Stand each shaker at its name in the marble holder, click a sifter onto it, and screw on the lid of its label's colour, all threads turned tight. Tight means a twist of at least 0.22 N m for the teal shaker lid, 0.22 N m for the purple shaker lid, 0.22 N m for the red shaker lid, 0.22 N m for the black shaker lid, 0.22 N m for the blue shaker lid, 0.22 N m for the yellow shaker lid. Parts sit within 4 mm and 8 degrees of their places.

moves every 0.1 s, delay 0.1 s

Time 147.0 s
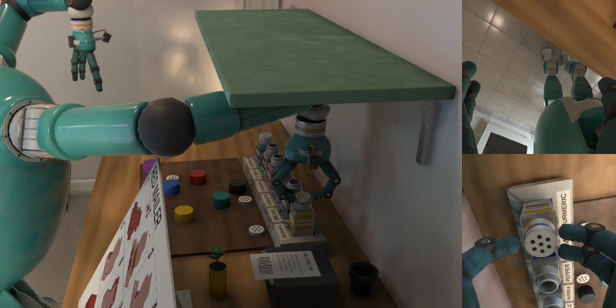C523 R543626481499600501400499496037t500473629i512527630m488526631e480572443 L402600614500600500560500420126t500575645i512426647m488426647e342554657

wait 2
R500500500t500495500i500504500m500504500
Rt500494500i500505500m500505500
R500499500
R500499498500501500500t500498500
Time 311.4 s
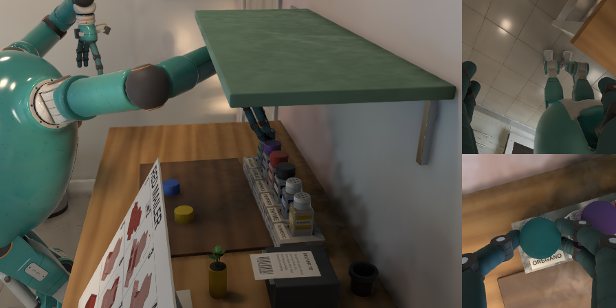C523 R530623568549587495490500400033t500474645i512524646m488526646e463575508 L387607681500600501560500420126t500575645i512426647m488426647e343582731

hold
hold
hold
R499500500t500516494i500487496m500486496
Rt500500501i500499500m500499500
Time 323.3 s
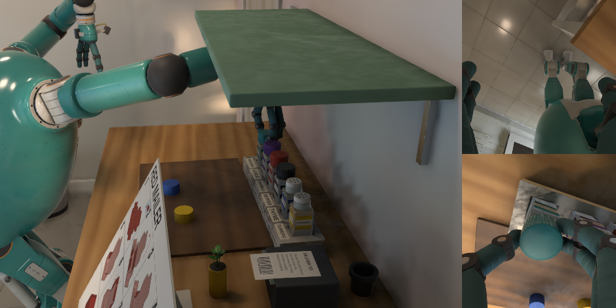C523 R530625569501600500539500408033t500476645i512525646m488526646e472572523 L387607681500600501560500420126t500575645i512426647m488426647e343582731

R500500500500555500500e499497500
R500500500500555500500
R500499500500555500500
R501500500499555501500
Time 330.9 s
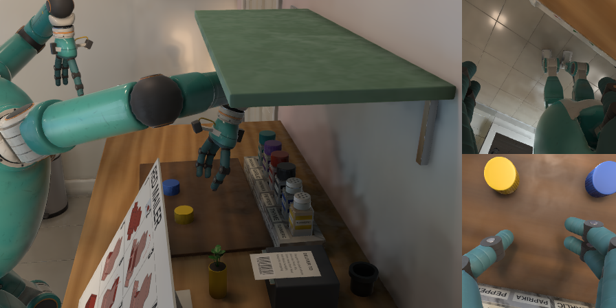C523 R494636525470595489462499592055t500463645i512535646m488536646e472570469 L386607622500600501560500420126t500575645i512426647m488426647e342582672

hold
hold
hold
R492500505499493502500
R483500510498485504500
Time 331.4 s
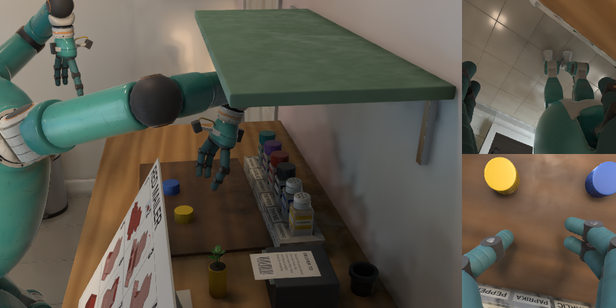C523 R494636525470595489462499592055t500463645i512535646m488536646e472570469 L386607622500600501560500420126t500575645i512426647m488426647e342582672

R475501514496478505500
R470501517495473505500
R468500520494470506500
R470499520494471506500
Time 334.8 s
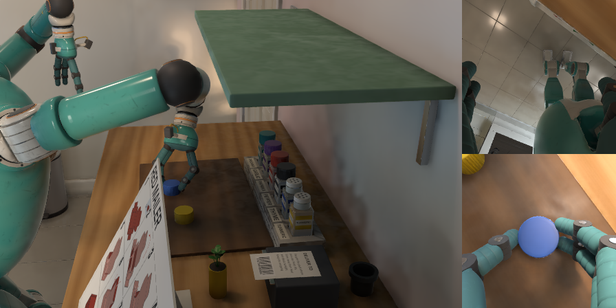C523 R469647542480585451408500538036t500472645i512524647m488526647e479571501 L386607622500600501560500420126t500575645i512426647m488426647e342582672

R500495500t500524491i500481494m500480494
R500486500t500524491m500479494
R502481497500498500500t500525490i500480493m500479493
R505481492500494499500m500478493
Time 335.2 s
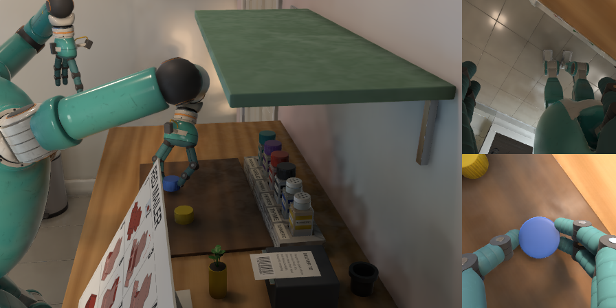C523 R469644542480585451408500538034t500473645i512524646m488526646e479569500 L386607622500600501560500420126t500575645i512426647m488426647e342582672

R511484484500489498500t500526490i500479493
R518487474500482497500m500477492
R523488466500477496500t500527489i500478492e493492468
R526487462501474496500t500528489m500476492
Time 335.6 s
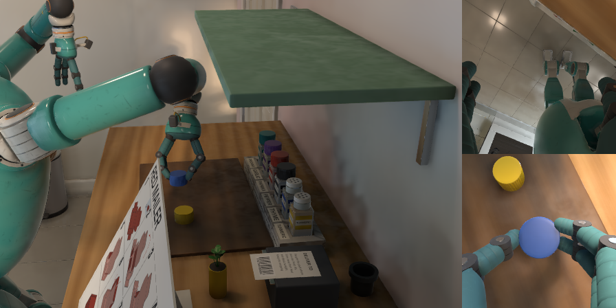C523 R476637533494586449402503518034t500474645i512524646m488526646e478567493 L386607622500600500560500420126t500575645i512426647m488426647e342582672

R529487462501473497500t500528488i500477492
R530486462501474497500t500529488
R528487466501478497500t500531487i500475491m500474491
R524489474501484498500t500532485i500474490m500472490
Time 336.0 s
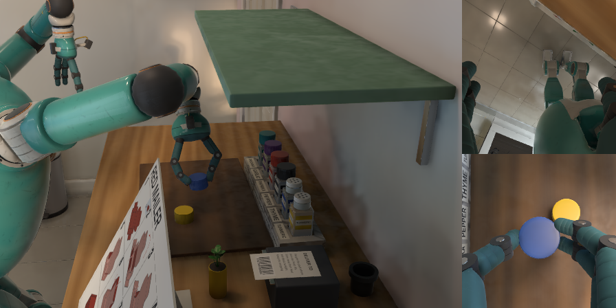C523 R489631516518586453403509479034t500474645i512524646m488526647e473566474 L386607622500600500560500420126t500575645i512426647m488426647e342582672

R516493483500490499500
R507497493500495500500
R502499499
hold
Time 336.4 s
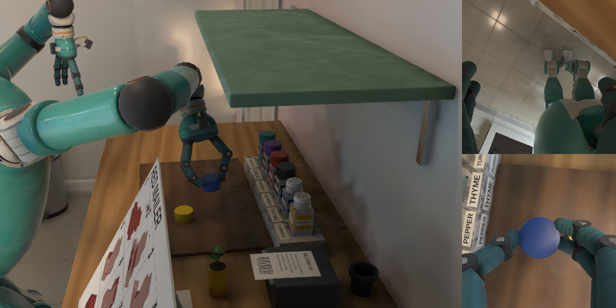C523 R495628510525586456406510467034t500474645i512524646m488526647e469569463 L386607622500600501560500420126t500575645i512426647m488426647e342582672

hold
B503502500
B513509500
B525517500
B535524500
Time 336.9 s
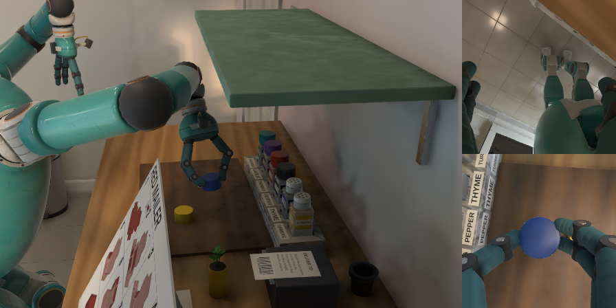C523 R495628511525587456406510467034t500474645i512524646m488526647e470569465 L387606623500600501560501420126t500575645i512426647m488426647e343582675

B539527500
B537526500
B530521500
B518513500
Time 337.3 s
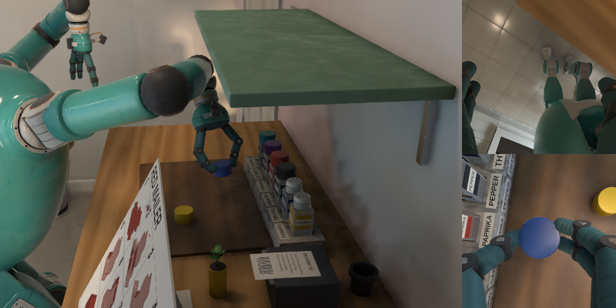C523 R502628531525586456406510467034t500474645i512524646m488526647e476569484 L393607643500600500560500420126t500575645i512426647m488426647e349582693

hold
hold
hold
hold
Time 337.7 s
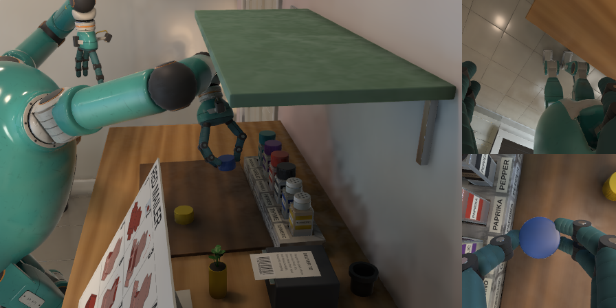C523 R503628536525586456406510467034t500474645i512524646m488526647e477569489 L395607648500600500560500420126t500575645i512426647m488426647e351582698

hold
hold
hold
R511495497498493499500
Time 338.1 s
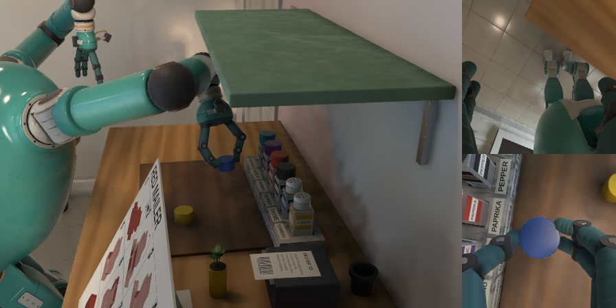C523 R503628536525586456406510467034t500474645i512524646m488526647e477569489 L395607648500600501560500420126t500575645i512426647m488426647e350582698

R523489494496486499500
R530483487495483499500
R532479480495482499500
R532479471495485499500
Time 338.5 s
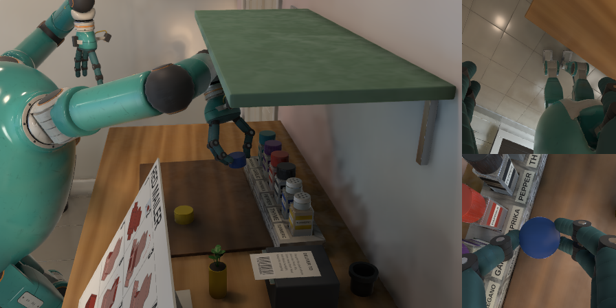C523 R512624533533584456413509451034t500474645i512524646m488526647e476570486 L395607648500600501560500420126t500575645i512426647m488426647e350582698

R530482465495488500500
R530489463496491502500
R529495464497493503500
R524500471498496503500
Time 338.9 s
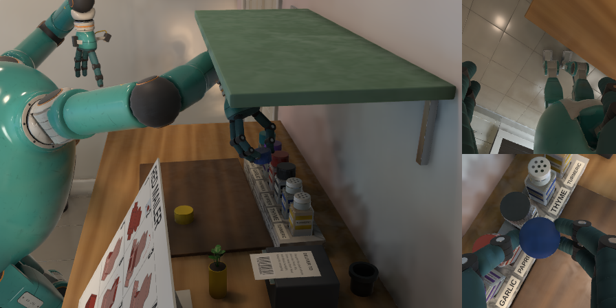C523 R525616519540581458424504436034t500474645i512524646m488526647e470573476 L395607648500600501560500420126t500575645i512426647m488426647e350582698

R517501479499497502500
R509501489
hold
hold
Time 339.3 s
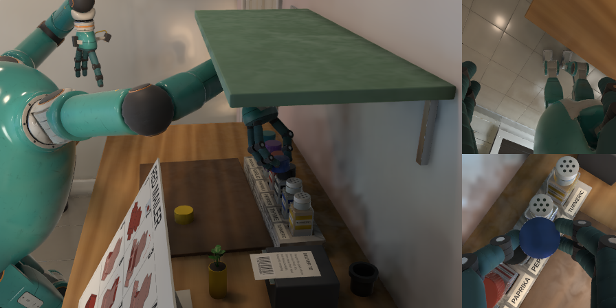C523 R533616509539582458427500432034t500474645i512524646m488526647e468575473 L395607648500600501560500420126t500575645i512426647m488426647e350582698

hold
R507500491
R514500482
R516501479
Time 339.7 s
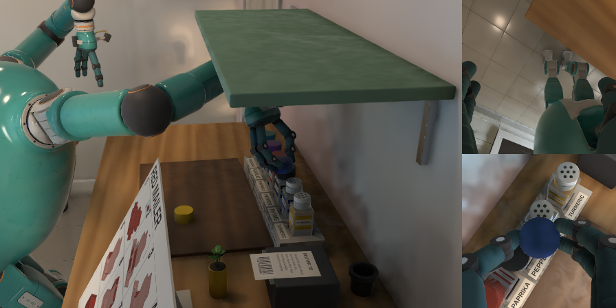C523 R535616506539582458427500432034t500474645i512524646m488526647e467575472 L395607648500600501560500420126t500575645i512426647m488426647e351582698

R513501482
R509502489503500503500
R504505495506500506500
R502507499505500505500
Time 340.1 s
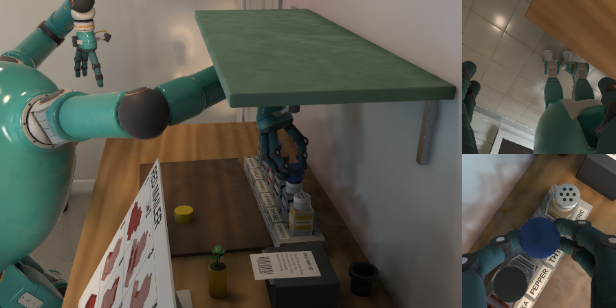C523 R540617499536584460427500432034t500474645i512524646m488526647e466576471 L395607648500600501560500420126t500575645i512426647m488426647e351582698

R500506500503500502500
R500504500
hold
hold
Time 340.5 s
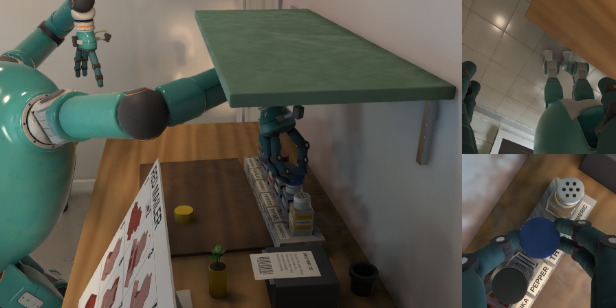C523 R540619499534587464427500432034t500474645i512524646m488526647e466576470 L395607648500600501560500420126t500575645i512426647m488426647e351582698

hold
R500503500
R500507500
R500509500
R500508500
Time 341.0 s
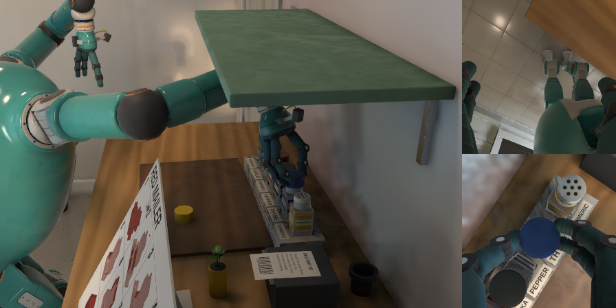C523 R540621499534587464427500432034t500474645i512524646m488526647e466577470 L395607648500600501560500420126t500575645i512426647m488426647e351582698

R500505500
hold
hold
R500500501t500517495i500486496m500485496
R500499501t500499500i500499500m500499500
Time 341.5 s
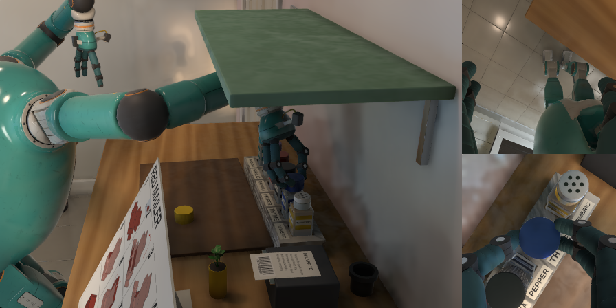C523 R540623499534587463427500432034t500474645i512524646m488526647e466577470 L395607648500600501560500420126t500575645i512426647m488426647e351582698

Rt500499500i500501500m500501500
R500499500501498501500t500498500i500503500m500503500
R500501500505489506500t500498500i500504500m500504500
R500503499509480510500t500496500i500507500m500505500
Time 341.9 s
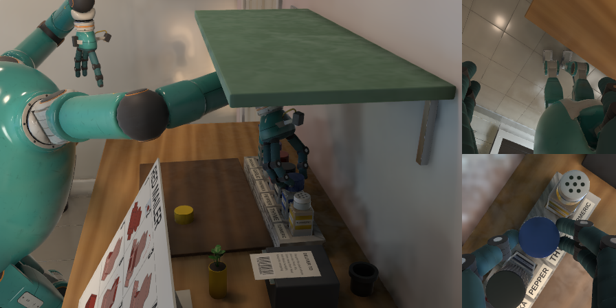C523 R540623500533588466429499429040t500471645i512526647m488528647e466577470 L395607648500600501560500420126t500575645i512426647m488426647e351582698

R501503498511476513500t500495500i500506500
R501503497510476514500t500497500i500504500
R502502499508479515500
R502502499507483515500
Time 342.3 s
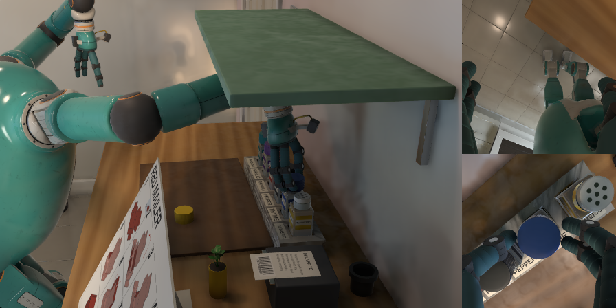C523 R540624499522597489457500410049t500467645i512532647m488532647e463578468 L395607648500600501560500420126t500575645i512426647m488426647e350582698

R502502499506490516500
R502501499505494515500
R502500500503483509500
R500499500501467503500
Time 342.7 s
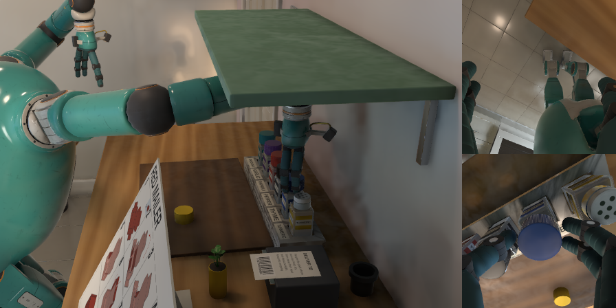C523 R541625499501600500473500404049t500467645i512533647m488533647e469576474 L395607648500600501560500420126t500575645i512426647m488426647e350582698

R499499500500455500500
R499500500500449499500
R500501500500446499500
R500500500500445499500
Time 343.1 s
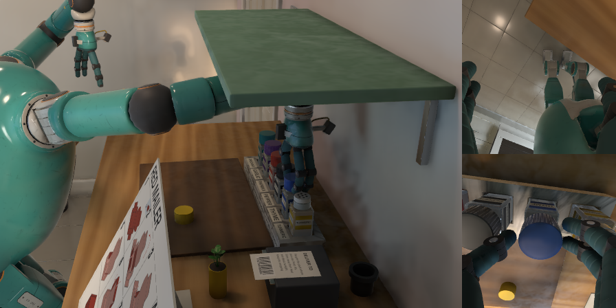C523 R540625499500600500540500408049t500467645i512533647m488533647e470576475 L395607648500600501560500420126t500575645i512426647m488426647e350582698

R500500500500445500500
R499500499501446500500
R499500499501448500500e497497501
R500500499500453499500
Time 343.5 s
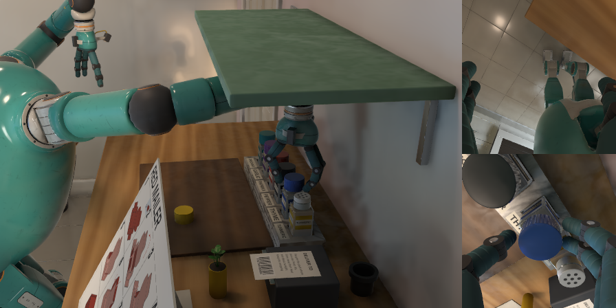C523 R540625499500600500594500465049t500467645i512533647m488533647e470576475 L395607648500600501560500420126t500575645i512426647m488426647e351582698

R500499500500467499500
R500500500500488500500
hold
hold
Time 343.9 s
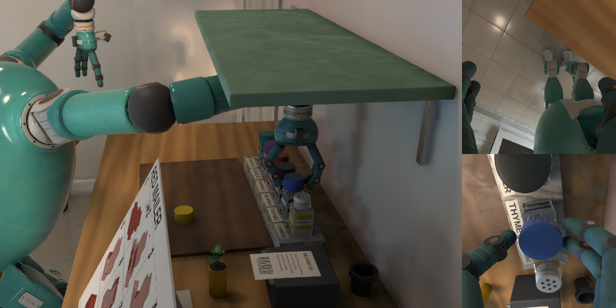C523 R540625499500600500600500501049t500467645i512533647m488533647e470575475 L395607648500600501560500420126t500575645i512426647m488426647e351582698

R500501500500500500500t500504501i500496500m500495500
R499501500i500495500
R499501500t500505500i500495500m500494500
Rt500506500i500495500m500494500
Rt500506500i500495500m500494500
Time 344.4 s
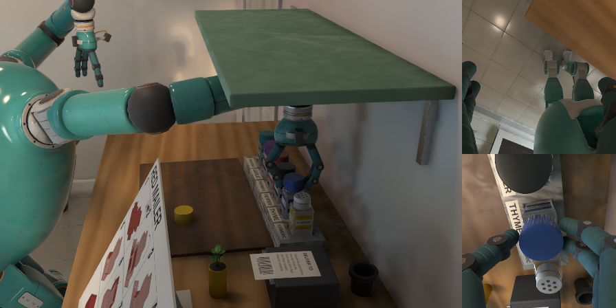C523 R540625499500600500600500501041t500470646i512529647m488528647e470575475 L395607648500600501560500420126t500575645i512426647m488426647e351582698

R500499500500503500500t500500499i500495500m500499500
R500499500500517500500t500507498i500495499m500494498
R501500500500532501500t500521493i500486496m500484495
R500500500500544501500t500533486i500477491m500475491
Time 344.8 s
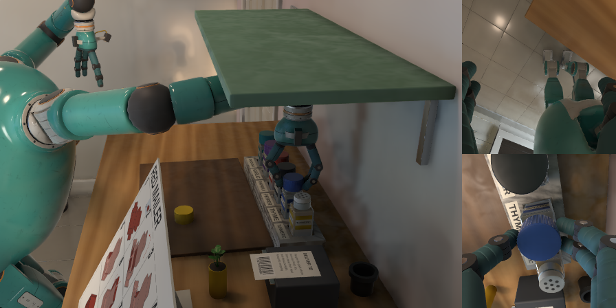C523 R540625499500600500600500490038t500471646i512526647m488526647e470575475 L395607648500600501560500420126t500575645i512426647m488426647e351582698

R500500501500551500500t500534484i500475490m500473490
R500500501499554500500t500534484i500474490m500471489
R500499501499555501500t500533484
R500499501500555501500
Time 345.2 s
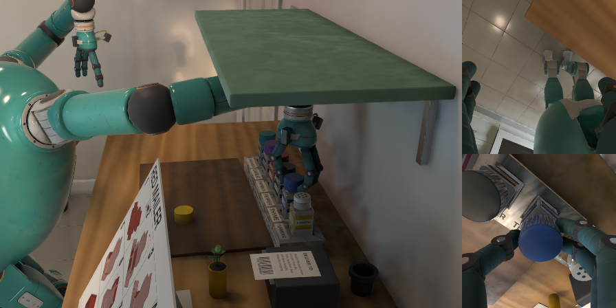C523 R540625499500600500568500426034t500475645i512525646m488526647e470575475 L395607648500600501560500420126t500575645i512426647m488426647e351582698

R501500501500555500500
R501500500500555500500
R500500501500555501500
R500499501500554501500
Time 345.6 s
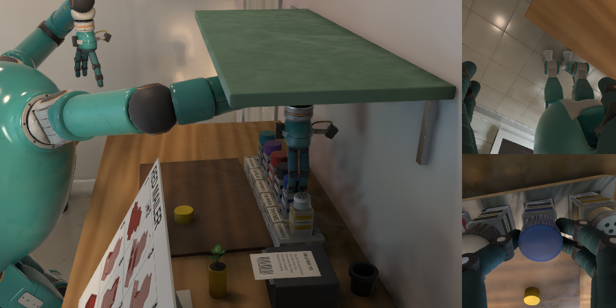C523 R540625499500600500492500400034t500475645i512525646m488526647e470575475 L395607648500600501560500420126t500575645i512426647m488426647e351582698

R501500500500554500500
R501500500500555500500
R500500500500555501500
R500499500500555501500
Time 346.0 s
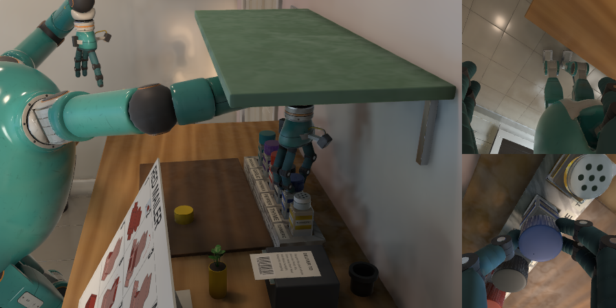C523 R541625499500600500422500438034t500475645i512525646m488526647e470576475 L395607648500600501560500420126t500575645i512426647m488426647e351582698

R500500499499554500500e498496502
R500500499499555500500
R500499500500560500500
R499500499500557501500
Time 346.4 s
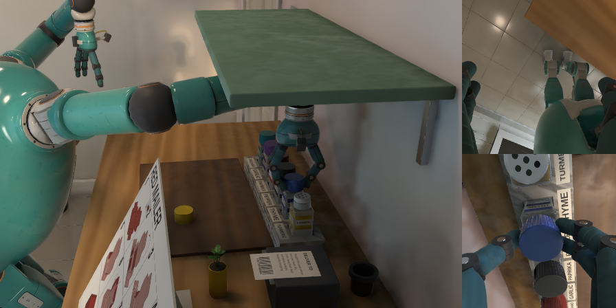C523 R541625499500600500401500512033t500475645i512525646m488526647e470575476 L395607648500600501560500420126t500575645i512426647m488426647e351582698

R499500499500555501500
R499500500500555501500
R499500500500555501500
R499500500499555501500
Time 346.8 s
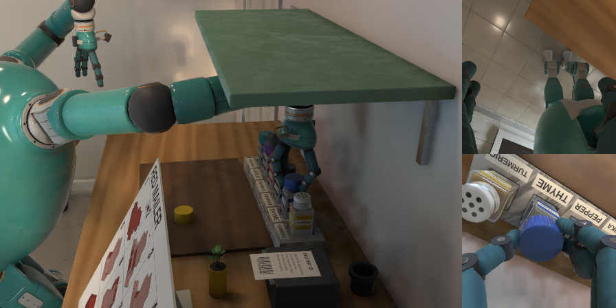C523 R541625498500600500443500582033t500475645i512525646m488526647e470575475 L395607648500600501560500420126t500575645i512426647m488426647e351582698

R500499501499554500500
R500500501500554500500
R499500500500554500500
R499500500500551501500
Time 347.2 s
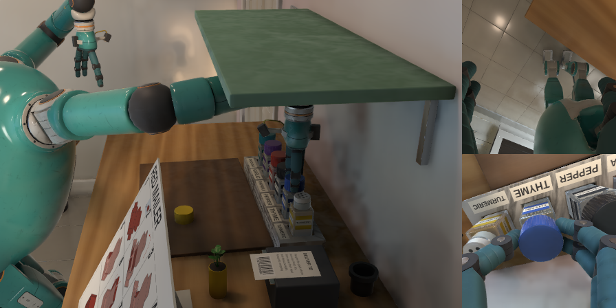C523 R540626498500600499521501598033t500475645i512525647m488526647e470575475 L395607648500600501560500420126t500575645i512426647m488426647e351582698

R500499501500543500500
R500500501500526500500
R500500500
hold
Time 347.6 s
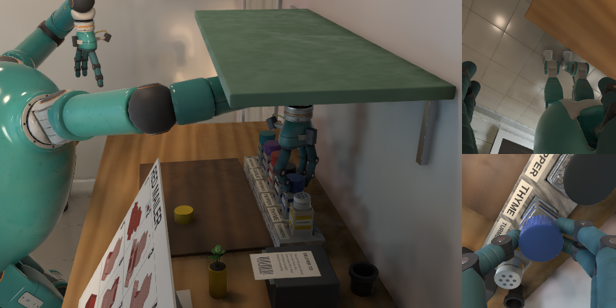C523 R540626498500600499573501568033t500475645i512525647m488526647e470575475 L395607648500600501560500420126t500575645i512426647m488426647e351582698

hold
R500498500t500525490i500479493m500478492
Rt500509497i500493498m500492498
R500498500t500499500i500501500m500501500
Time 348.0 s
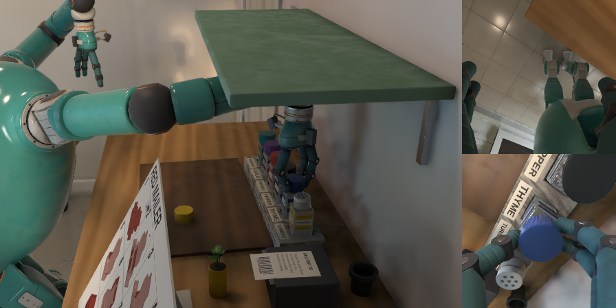C523 R540625498500600500573500568034t500475645i512525647m488526647e470575475 L395607648500600501560500420126t500575645i512426647m488426647e351582698

R500498500500498500500t500498500i500502500m500502500
R500498500500484500500t500498500i500503500m500503500
R500498500501468499500t500497500i500504500m500504500
R500499500501455499500t500495500i500504500m500504500
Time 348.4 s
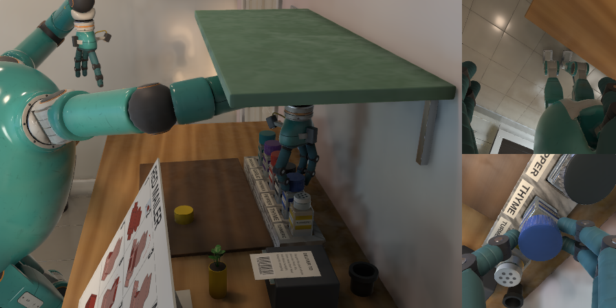C523 R540625498500600500566500575040t500472645i512528647m488529647e470575475 L395607648500600501560500420126t500575645i512426647m488426647e351582698

R500500500500449500500m500502500
R501501500500446500500
R501500500500445500500
R500502500500445500500
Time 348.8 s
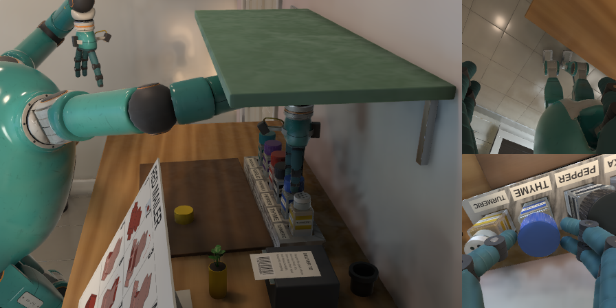C523 R540624498500600500500500600047t500467645i512531647m488532647e470575475 L395607648500600501560500420126t500575645i512426647m488426647e351582698

R501501500500445499500
R500501500500446499500
R500501500500445500500
R500500500500446500500
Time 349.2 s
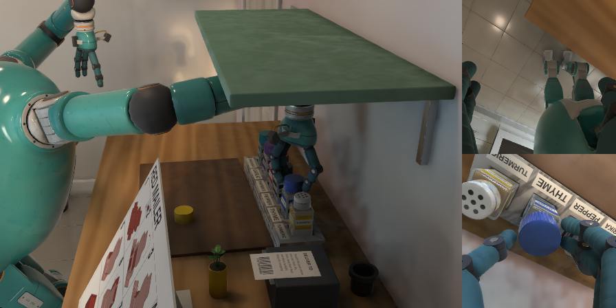C523 R541624498500600500427500568047t500467645i512531647m488531647e470576475 L395607648500600501560500420126t500575645i512426647m488426647e351582698

R500500501501446499500
R500500501501445499500
R500500500500445499500
R500500500500446499500
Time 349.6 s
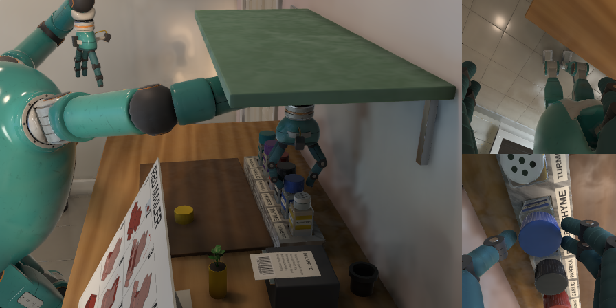C523 R541624499500600500400500493047t500467645i512531647m488531647e471576475 L395607648500600501560500420126t500575645i512426647m488426647e351582698

R500500501500446500500
R500500501500446500500
R500500501501445500500
R499500500501445499500
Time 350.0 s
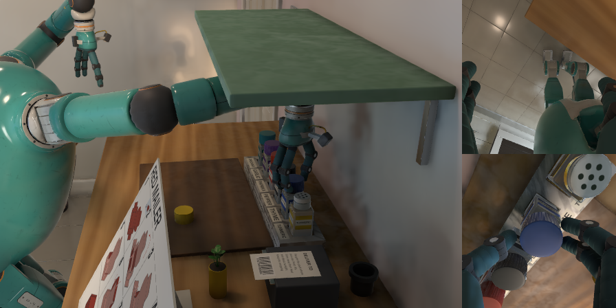C523 R541624499500600499437500422047t500467645i512531647m488531647e471576476 L395607648500600501560500420126t500575645i512426647m488426647e351582698

R499500500501445499500e498497500
R499500499500446500500
R500499501500446499500
R499501500500445499500
